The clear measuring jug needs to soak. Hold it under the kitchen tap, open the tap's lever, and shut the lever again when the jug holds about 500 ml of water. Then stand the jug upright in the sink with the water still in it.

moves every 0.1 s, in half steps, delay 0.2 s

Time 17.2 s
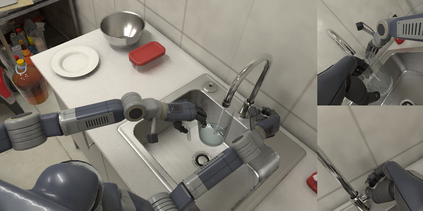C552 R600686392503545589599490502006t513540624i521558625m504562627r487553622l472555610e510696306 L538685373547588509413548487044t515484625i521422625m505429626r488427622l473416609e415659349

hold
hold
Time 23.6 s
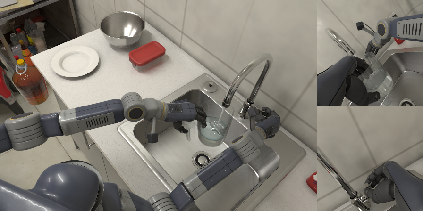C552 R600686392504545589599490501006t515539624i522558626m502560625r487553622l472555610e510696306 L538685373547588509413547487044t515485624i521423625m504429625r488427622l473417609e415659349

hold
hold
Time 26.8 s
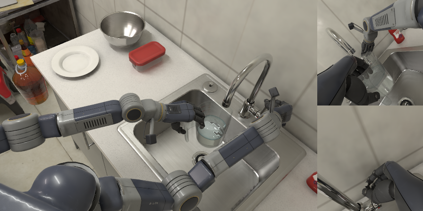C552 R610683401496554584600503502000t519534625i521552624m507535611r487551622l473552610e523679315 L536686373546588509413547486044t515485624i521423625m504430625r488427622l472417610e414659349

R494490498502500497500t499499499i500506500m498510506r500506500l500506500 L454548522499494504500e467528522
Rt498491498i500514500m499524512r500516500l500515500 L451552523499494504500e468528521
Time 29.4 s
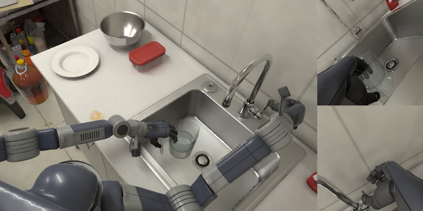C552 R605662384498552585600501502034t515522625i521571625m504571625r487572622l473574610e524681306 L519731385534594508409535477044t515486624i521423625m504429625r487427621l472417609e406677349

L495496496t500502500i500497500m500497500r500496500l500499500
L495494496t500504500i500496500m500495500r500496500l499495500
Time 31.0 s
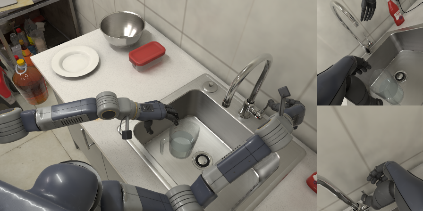C552 R605662384498552585600501502034t515522625i521571625m504571625r487572622l473574610e524681305 L512696382535593508410536476080t515501624i521406626m504405626r487405622l473406607e394671362

L489476494
hold
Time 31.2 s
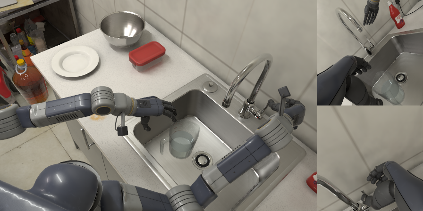C552 R605662384498552585600501502034t515522625i521571625m504571625r487572622l472574610e524681305 L510690380535593508410536476080t515501624i521406626m504405626r487405622l473406607e392669364

L497498498
hold
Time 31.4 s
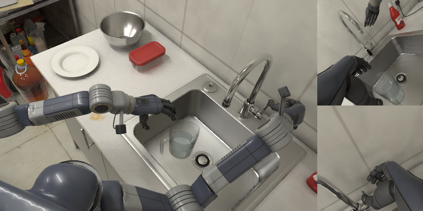C552 R605662384498552585600501502034t515522625i521571625m504571625r487572622l473574610e524681305 L509688380535593508410536476080t515501624i521406626m504405626r487405622l473406607e392668365

hold
hold
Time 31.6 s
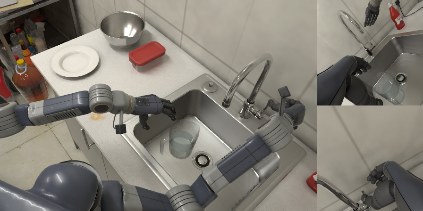C552 R605662384498552585600501502034t515522625i521571625m504571625r487572622l473574610e524681306 L509688380535593508410536477080t515501624i521406626m504405626r487405622l473406607e392668365

hold
hold
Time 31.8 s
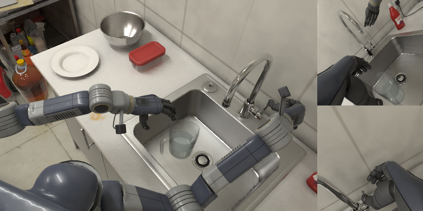C552 R605662384498552585600501502034t515522625i521571625m504571625r487572622l473574610e524681305 L509688380535593508410536477080t515501624i521406626m504405626r487405622l473406607e392668365

hold
hold
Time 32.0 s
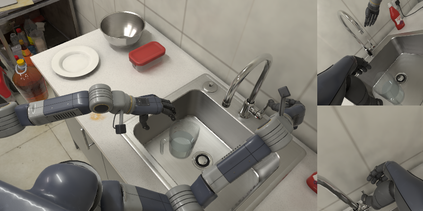C552 R605662384498552585600501502034t515522625i521571625m504571625r487572622l472574610e524681305 L509688380535593508410536477080t515501624i521406626m504405626r487405622l473406607e392668365

hold
hold
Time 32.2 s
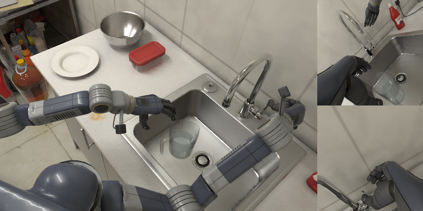C552 R605662384498552585600501502034t515522625i521571625m504571625r487572622l473574610e524681306 L509688380535593508410536477080t515501624i521406626m504405626r487405622l473406607e392668365

hold
hold
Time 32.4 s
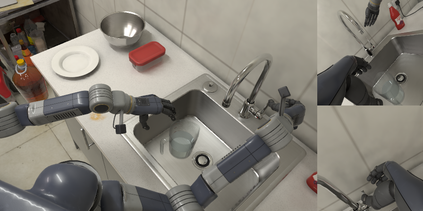C552 R605662384498552585600501502034t515522625i521571625m504571625r487572622l473574610e524681305 L509688380535593508410536477080t515501624i521406626m504405626r487405622l473406607e392668365

hold
hold
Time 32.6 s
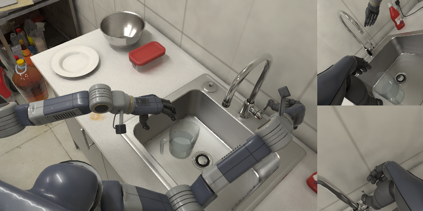C552 R605662384498552585600501502034t515522625i521571625m504571625r487572622l473574610e524681305 L509688380535593508410536477080t515501624i521406626m504405626r487405622l473406607e392668365

hold
hold
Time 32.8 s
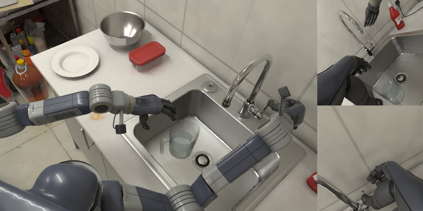C552 R605662384498552585600501502034t515522625i521571625m504571625r487572622l473574610e524681306 L509688380535593508410536477080t515501624i521406626m504405626r487405622l473406607e392668365

done
